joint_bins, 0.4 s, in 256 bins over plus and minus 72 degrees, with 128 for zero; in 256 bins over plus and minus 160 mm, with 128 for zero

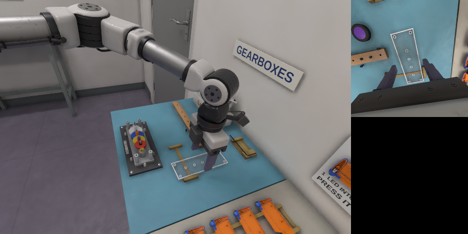R joints 9 89 100 88 89 81 -57, 577 -443 37, -2 2 -100, -64 -76 0, 68. Torso joints 639. Base. Camera 241 -512 444, 70 33 -63, 47 -88 5

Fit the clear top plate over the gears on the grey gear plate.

128 128 129 128 129 127 127 158 128 128 128 128
